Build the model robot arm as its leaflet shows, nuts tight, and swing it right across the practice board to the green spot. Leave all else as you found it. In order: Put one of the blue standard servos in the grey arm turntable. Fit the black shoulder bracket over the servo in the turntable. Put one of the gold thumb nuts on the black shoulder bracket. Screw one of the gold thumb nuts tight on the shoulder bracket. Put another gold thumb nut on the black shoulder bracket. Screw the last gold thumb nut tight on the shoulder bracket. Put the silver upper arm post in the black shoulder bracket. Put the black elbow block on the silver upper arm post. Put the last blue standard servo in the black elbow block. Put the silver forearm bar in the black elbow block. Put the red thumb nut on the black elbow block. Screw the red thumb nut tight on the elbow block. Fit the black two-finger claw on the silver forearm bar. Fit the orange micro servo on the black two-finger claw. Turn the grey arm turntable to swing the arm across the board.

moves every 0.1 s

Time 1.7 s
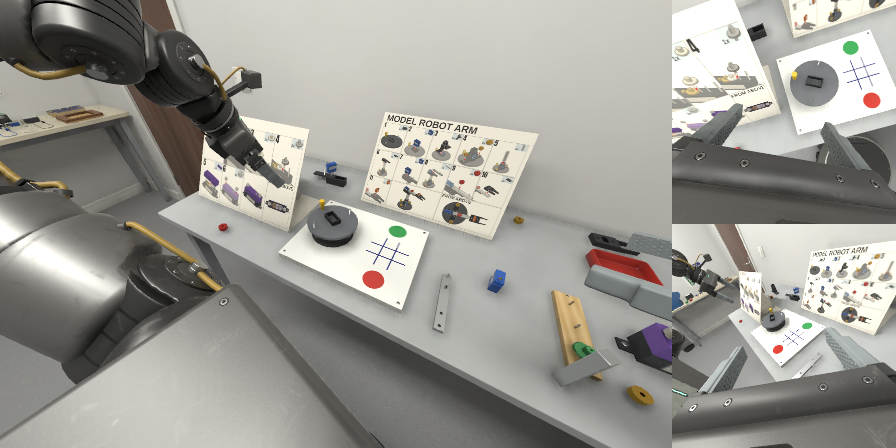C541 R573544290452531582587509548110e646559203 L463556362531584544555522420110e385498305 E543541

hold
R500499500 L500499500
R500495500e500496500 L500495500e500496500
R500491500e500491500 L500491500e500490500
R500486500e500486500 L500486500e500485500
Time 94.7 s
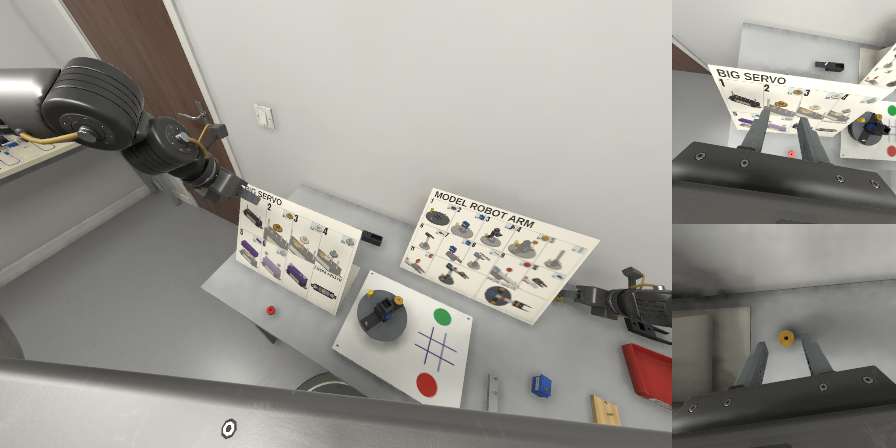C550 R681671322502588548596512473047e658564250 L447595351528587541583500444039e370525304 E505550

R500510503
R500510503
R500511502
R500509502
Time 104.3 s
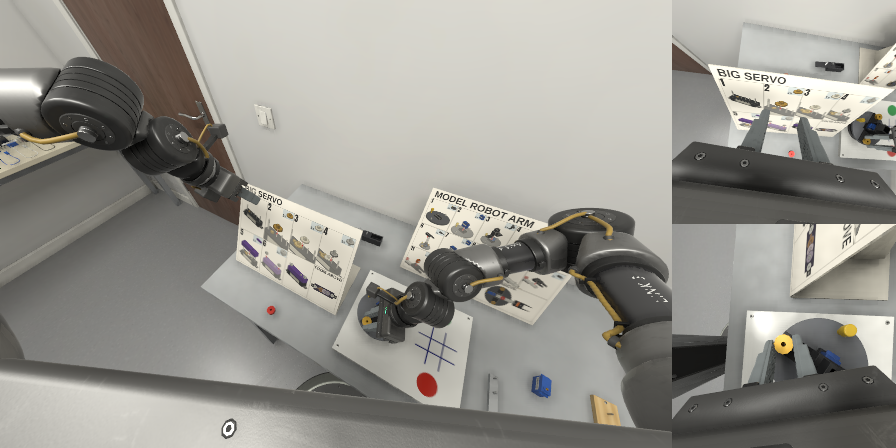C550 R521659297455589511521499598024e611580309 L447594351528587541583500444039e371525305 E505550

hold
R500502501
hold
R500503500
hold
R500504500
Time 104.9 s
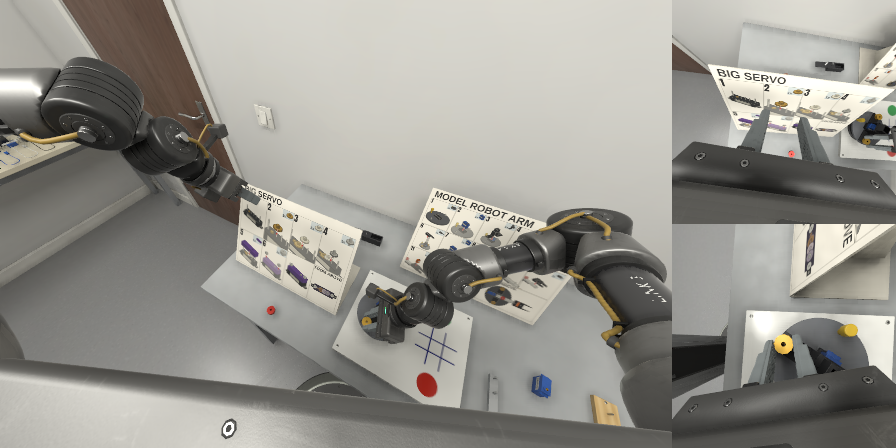C550 R521659297455589511521499598024e611580309 L447594351528587541583500444039e370525304 E505550

R500503500499501500500
R500503500500501500500
R500502500500500500500
R500502500500500499500
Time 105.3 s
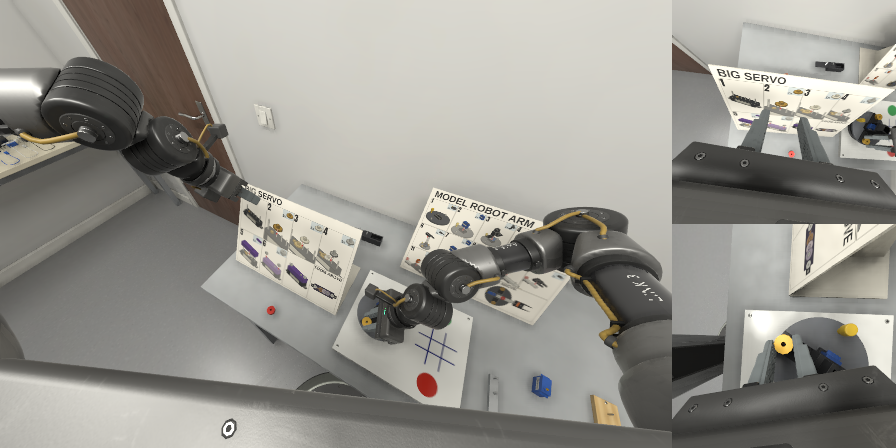C550 R521660297457589512522498598024e609580310 L447594351528587541583500444039e370525304 E505550

R500503500500500499500
R500503500500500499500
R500504499500500499500
hold
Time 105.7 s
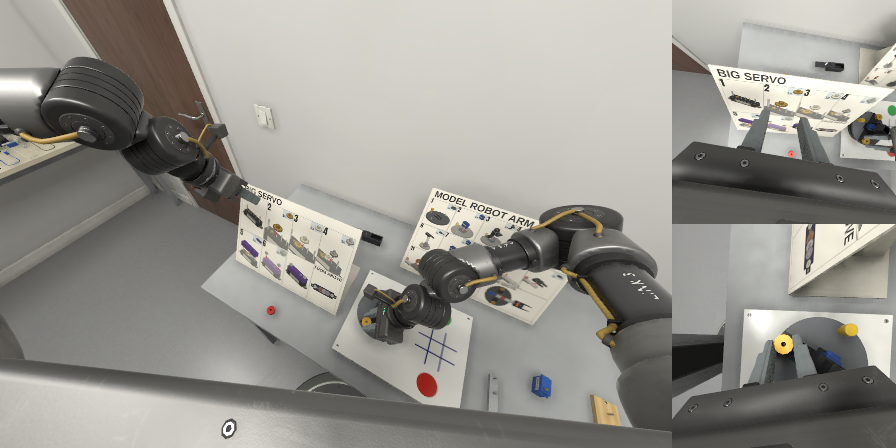C550 R521660297458590512522497597024e608580311 L447594351528587541583500444039e370525304 E505550

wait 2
R500504500
R501503500
R501503499
R500503498
hold
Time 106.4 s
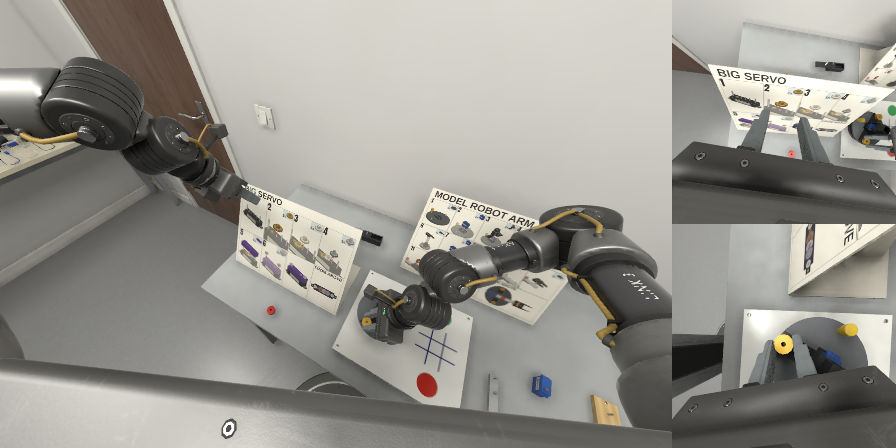C550 R521660297458590512522497597024e608580311 L447594351528587541583500444039e370525304 E505550

R500503499
R499503499
hold
R499503500
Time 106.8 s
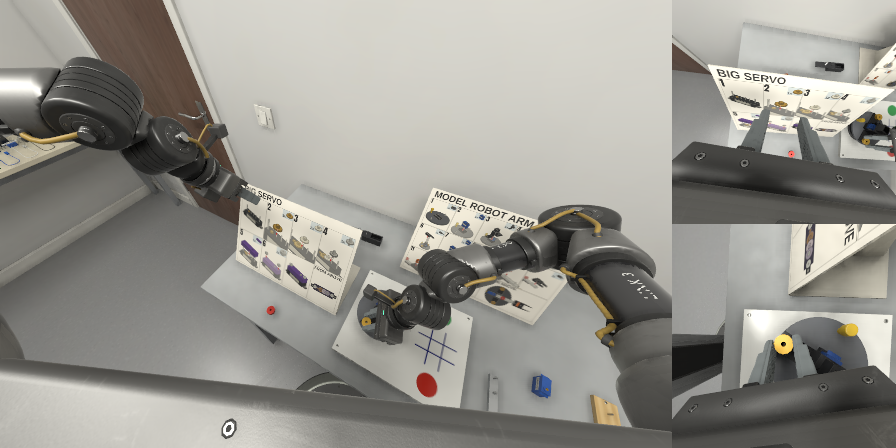C550 R521660297458590512522497597024e607580311 L447594351528587541583500444039e370525304 E505550

R499503501
R500503501
R501502501
hold
R502503501
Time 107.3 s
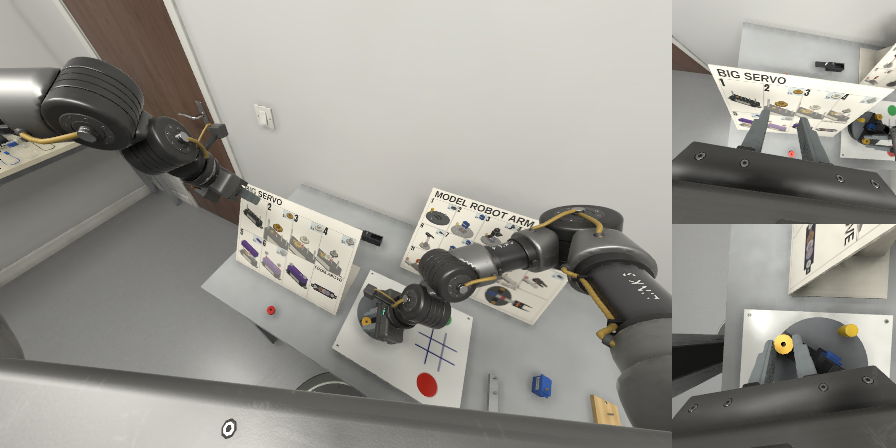C550 R521660297458590512522497598024e608580311 L447594351528587541583500444039e370525304 E505550

hold
R503503500
R502503499
R501503499
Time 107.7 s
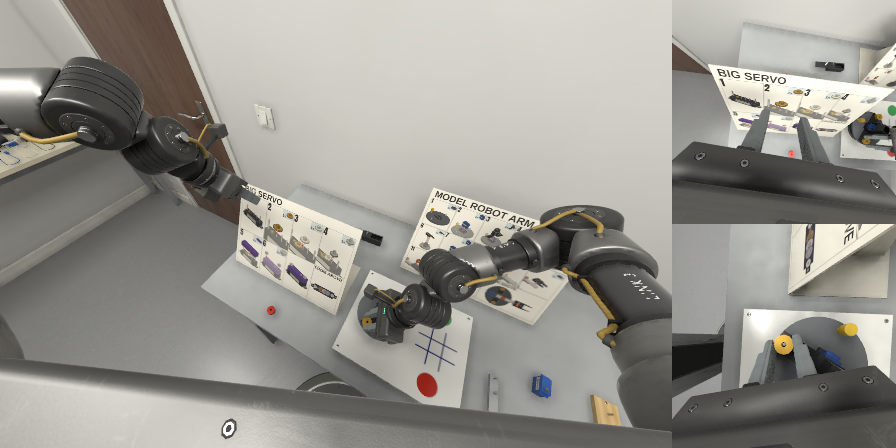C550 R521660297458590512522497598024e608580311 L447594351528587541583500444039e371525304 E505550

hold
hold
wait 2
R501502498
R501502497
